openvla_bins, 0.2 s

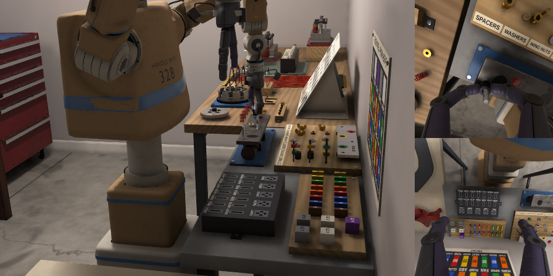R 49 -160 1216, 3 95 31, 22 -31 93, 126, tips 0 -74 146, 0 74 147. L 162 -83 1797, 4 95 31, 22 30 -93, 14, tips 0 18 130, 0 -13 131. Base. Camera 1403, -3 -95 -31

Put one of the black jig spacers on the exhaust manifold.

128 128 128 128 128 128 255 128 128 128 128 128 128 131 116 127 127 111 123 59 128 134 128 128 120 128 128 128 128
